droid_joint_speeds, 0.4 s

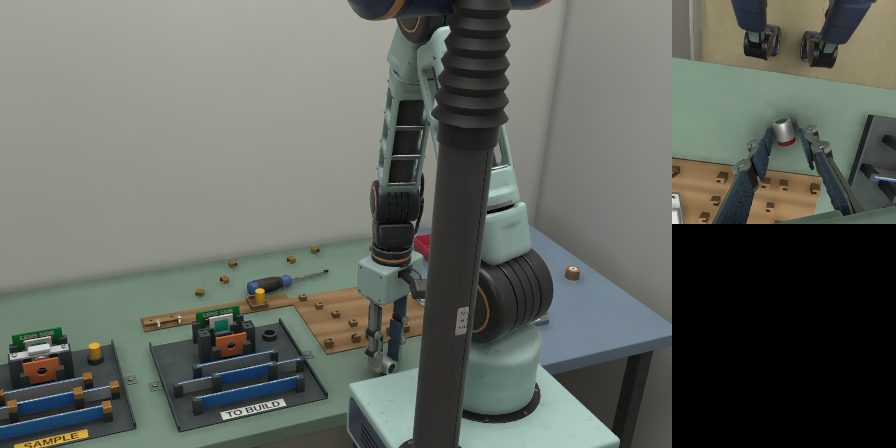R joints -17 19 -17 145 16 18 -38, 309 2 35, 0 -1 -100, -39 92 -1, 38. Torso joints 382. Base. Camera -694 529 803, 83 -36 -43, -38 -92 3

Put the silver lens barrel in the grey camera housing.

[0.04, 0.05, 0.04, 0.00, 0.04, -0.05, -0.04, 0.72, 0.000, 0.000, 0.000, 0.000]
